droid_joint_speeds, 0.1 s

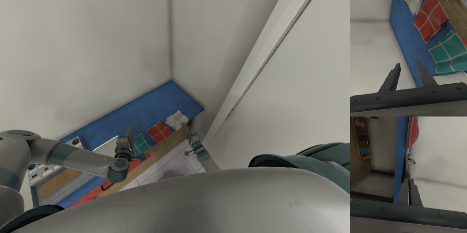R joints -15 6 -11 81 -7 22 98, 526 -164 803, 97 25 -6, 6 2 100, 4. L joints 57 37 -127 134 -24 -99 -157, 460 167 955, 85 -6 -53, -53 4 -85, 51. Torso joints 897. Base. Head -12 58. Camera 121 -14 1608, 52 -11 -85, -21 -98 0

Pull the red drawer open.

[-0.07, 0.12, -0.09, 0.60, 0.03, -0.82, 0.03, 0.95, 0.00, 0.00, 0.00, 0.00, 0.01, 0.00, 0.00, 0.60, 0.000, 0.000, 0.000, 0.00, 0.00, 0.00]
